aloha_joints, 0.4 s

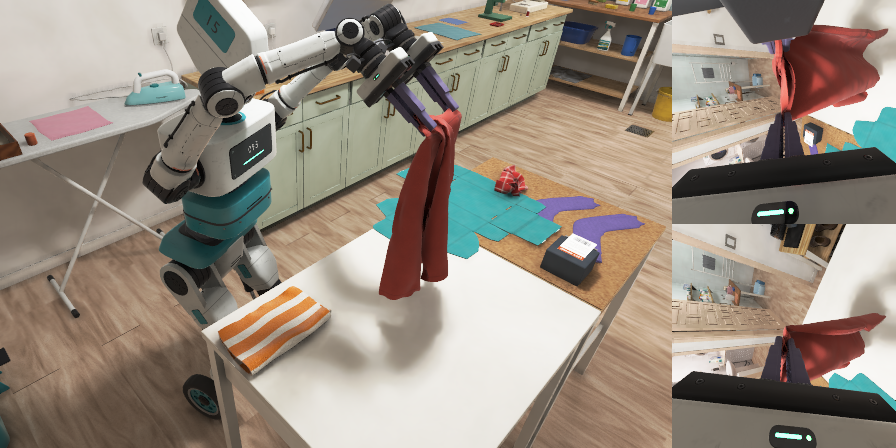R joints 147 -4 -125 48 -65 71 138, 644 -39 679, 80 -8 -60, -60 3 -80, 9. L joints 137 15 -103 54 104 -69 -56, 662 85 684, 77 -19 -61, -61 4 -79, 4. Torso joints 322. Base. Camera 869 -982 1099, -34 73 -59, 90 44 3
[2.398, 0.258, -1.797, 0.942, 1.813, -1.210, -0.980, 0.03, 2.570, -0.069, -2.188, 0.836, -1.133, 1.238, 2.405, 0.07, 0.322, 0.000, 0.000, 0.000]

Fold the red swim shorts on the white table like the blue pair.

[2.397, 0.248, -1.851, 1.021, 1.689, -1.100, -0.839, 0.00, 2.548, 0.018, -2.188, 0.915, -1.199, 1.054, 2.347, 0.04, 0.322, 0.000, 0.000, 0.000]
